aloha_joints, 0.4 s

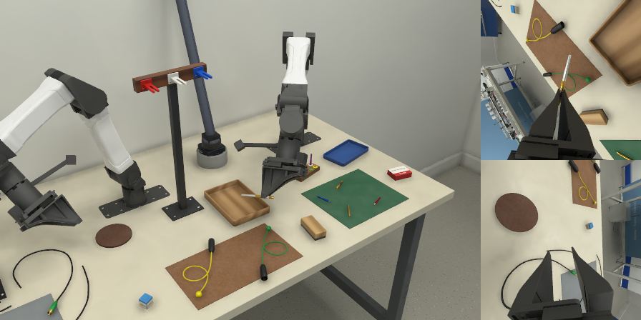R joints -76 16 99 82 52 -8, 213 -504 119, 54 38 -75, 77 12 62, 38. L joints 43 18 96 27 85 72, 384 -75 120, 41 -50 -77, -32 71 -63, 6. Camera 1185 -688 824, -71 48 -51, 56 83 -1
[0.743, 0.311, 1.672, 0.466, 1.480, 1.254, 0.08, -1.334, 0.282, 1.735, 1.437, 0.905, -0.135, 0.51]

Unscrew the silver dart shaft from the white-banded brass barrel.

[0.863, 0.523, 1.511, 0.217, 1.415, 1.498, 0.00, -1.381, 0.184, 1.880, 1.408, 0.720, 0.084, 0.51]
